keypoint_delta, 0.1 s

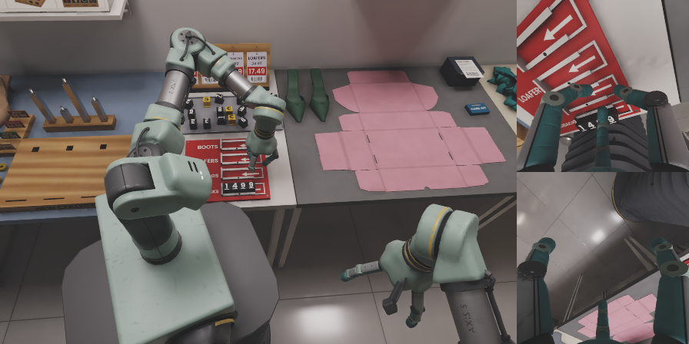R 287 660 185, 0 100 0, -39 0 92, 142, tips 0 -82 147, 71 41 147, -71 41 147. L 27 852 615, -11 99 -1, 99 11 9, 36, tips 0 26 147, 23 -13 147, -22 -13 147. Base. Camera 915, 3 83 56, 100 -4 0

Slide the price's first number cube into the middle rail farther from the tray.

R500500500 L515501578504499500513504501t500499501i500500500m500500500 B500500500
